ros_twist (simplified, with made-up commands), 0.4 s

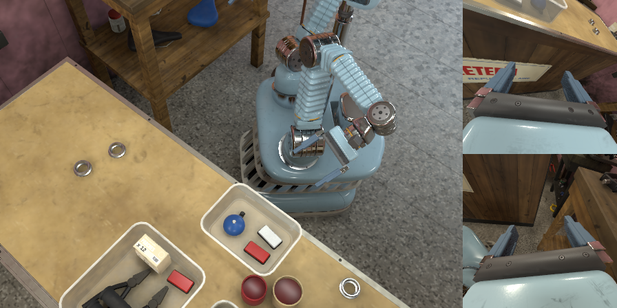R 340 -272 897, 70 56 -44, 71 -59 38, 94. L 124 462 924, 83 34 -45, 49 -83 27, 94. Camera 345 1036 1961, -2 -51 -86, -100 4 -1

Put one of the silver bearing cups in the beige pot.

right_twist: {linear: {x: 0.001, y: 0.001, z: 0.083}, angular: {x: 0.00, y: 0.00, z: 0.00}}
right_gripper: {position: 0.094}
left_twist: {linear: {x: -0.002, y: 0.000, z: 0.085}, angular: {x: 0.00, y: 0.00, z: 0.00}}
left_gripper: {position: 0.094}
